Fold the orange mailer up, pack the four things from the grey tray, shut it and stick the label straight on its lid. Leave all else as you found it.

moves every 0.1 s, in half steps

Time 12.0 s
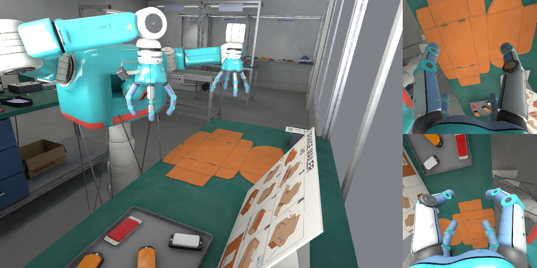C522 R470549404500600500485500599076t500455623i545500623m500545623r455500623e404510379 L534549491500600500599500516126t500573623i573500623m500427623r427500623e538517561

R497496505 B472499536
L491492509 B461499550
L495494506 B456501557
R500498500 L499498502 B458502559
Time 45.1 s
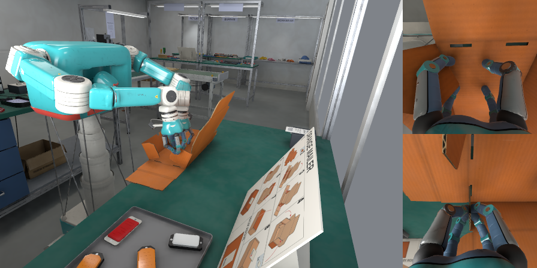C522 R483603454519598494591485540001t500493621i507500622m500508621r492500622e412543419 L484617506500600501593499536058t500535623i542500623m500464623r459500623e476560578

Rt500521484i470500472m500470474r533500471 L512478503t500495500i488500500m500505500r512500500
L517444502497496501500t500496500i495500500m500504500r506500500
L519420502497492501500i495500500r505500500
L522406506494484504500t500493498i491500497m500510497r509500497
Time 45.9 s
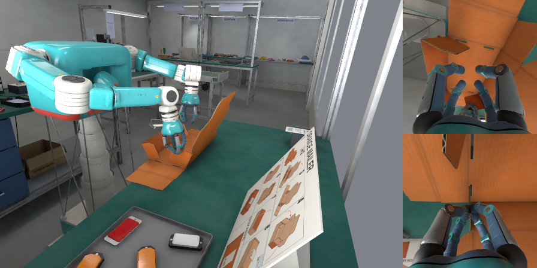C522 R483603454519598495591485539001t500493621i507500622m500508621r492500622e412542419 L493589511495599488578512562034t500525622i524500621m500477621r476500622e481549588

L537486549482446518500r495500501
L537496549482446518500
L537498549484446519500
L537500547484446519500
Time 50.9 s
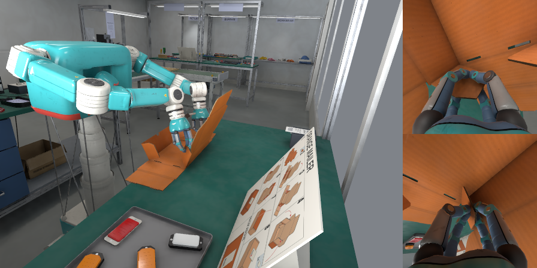C522 R490605463526593473587465464004t500493621i509500623m500510623r492500622e420547433 L508609516515597482401514494001t500507622i507500623m500492622r492500622e475564595

L484508483526456501500
L484510483526458501500
Rt500518487i470501474m501467471r530501476 L487514485530464497500
L488518488532472493500
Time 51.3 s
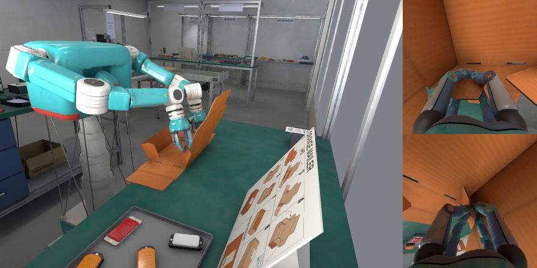C522 R490605463526593473587465464004t500493621i509500623m500510623r492500622e420547433 L505609512521598505408522469001t500506622i507500623m500492622r492500622e475562581

L494518495524482496500
Ri470501473m501467470r530501477 L496516503
Ri470501473m501467470r529501477
Ri470501473m501467470r529501477 Li469500474m501532474
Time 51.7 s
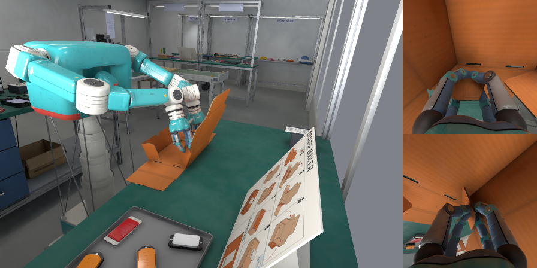C522 R490605463527593473586465464004t500493621i509500623m500510623r492500622e420547433 L505609512523597512410526465001t500506622i507500623m500492623r492500623e475561576

R502506486505498498500t500514491i476501481m501473479r523501484 Lm501532474
R489502477527468509500t500505497i491500495m500490494r509500496 Lm502532474
R474496467549438517500t500499500i501500500m500501500r499500500 Lm502532474
R476482466540442515500t500498500i502500500m500502500r498500500 Lt501479484m502532474
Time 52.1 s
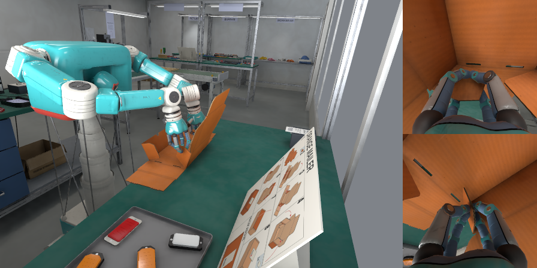C522 R486604460522598502597479485007t500492621i511500623m500512623r492500622e414547423 L505609511523596512410526465002t500506622i507500623m500491623r492500623e475561576

R487466476516456508500t500497500i503500500m500503500r496500500 Lt501478484m502532474
R481446484499458502500t500497499i504500499m500503499r496500500 Lm502532473
R460436481490454497500t500486500i513500500m500512499r487500501 Lm502532473
R434440475485454490500t500476501i520500500m500521499r479500501 Lt501478483m502532473
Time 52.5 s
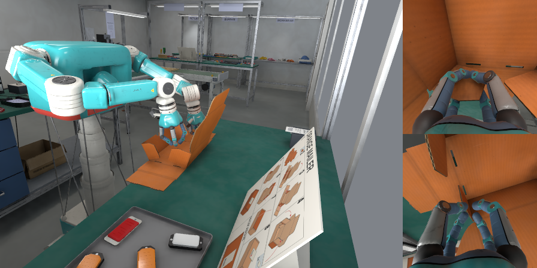C522 R479593455520598506596479518024t500482621i518500623m500519623r484500622e409543415 L505609511523597512410526465002t500506622i507500623m500492623r492500623e475561576

R416450475481458484500t500473502i526500501m500526500r473500501 Lt501478483m502532473
R415466470478456481500t500473501i528500500m500527500r470500501 Lt501478483m502532473
R422480465476452482500t500475501i528500500m500526501r471500501 Lt501478484m502532474r531500475
R436496458472448484500t500483500m500518500r480500500e430476451 Lt501478484m502532474
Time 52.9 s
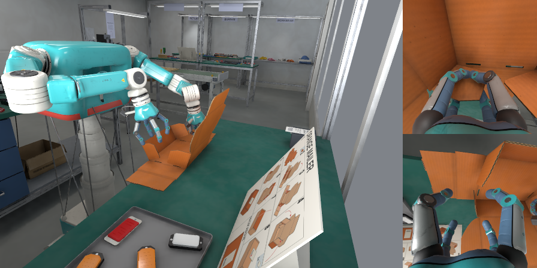C522 R463586449531595499583473549081t500452623i546500624m500546624r455500624e394537400 L505609512523597512410526465002t500506622i507500623m500492623r492500623e475561576

R448506455471448486500 Lt501478483m502532473
R454510453471448486500 Lt501478483m503532473r531500474
R456512452471448486500 Lt501478483m503532473
R457512451471448486500 Lt501478483m503532473
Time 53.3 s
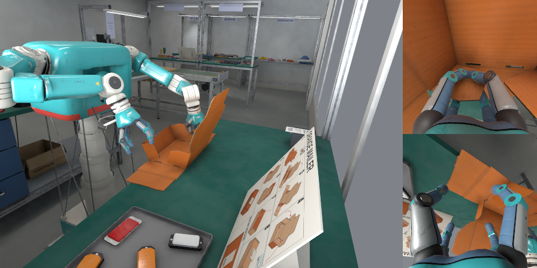C522 R452589437545589494548482586099t500443623i556500623m500556623r444500623e378533392 L505609512523597512410526465002t500506622i507500623m500492623r492500623e475561576

R457514451468450487500 Lt501478483m503532473
R458520453467450486500 Lt501478483i470500475m503532473
R460526459466450488500 Lt501478483m503532473
R462534464463454489500 Lt501478483m503532473
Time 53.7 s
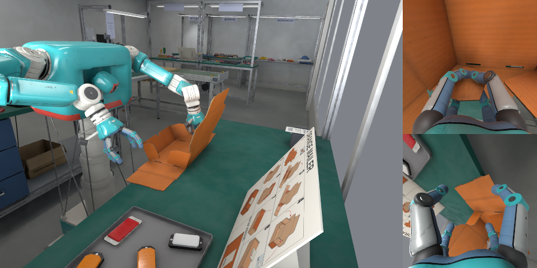C522 R442594427557582491511503599099t500443623i557500623m500556623r444500623e360530388 L505609512523597512410526465002t500506622i507500623m500492623r492500623e475561576

R465542467459458489500 Lt501478483m503532473
R466546473457462488500 Lt501478483m503532473
R471546477460466490500 Lt501478483m503532473
R482530487474480494500 Lt501478483m503532473r531500475
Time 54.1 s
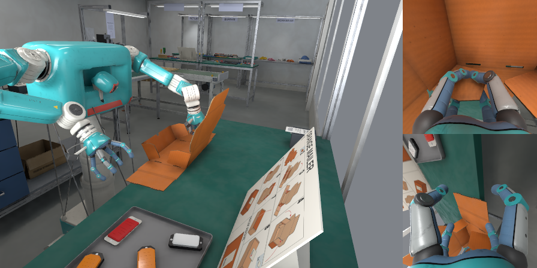C522 R435604421566574485485533593099t500443623i557500623m500556623r444500623e351533387 L505609512523597512410526465002t500506622i507500623m500492623r492500623e475561576

R495508493490494497500 Lt501478483m503532473
Lt501478483m503532473
Lt501478483m503532473
R503500499 Lt501478483m503532473
